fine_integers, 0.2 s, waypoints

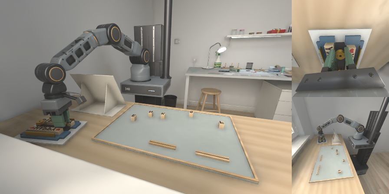R 650 -105 49, 1 0 -100, 94 34 1, 24. Base. Camera 996 361 312, -89 -31 -33, -32 95 -1
65013,-10465,4867,17998,25655,29,2424,0,0,0

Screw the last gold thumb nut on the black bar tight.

65014,-10469,4909,23624,20627,127,0,-2,0,-4
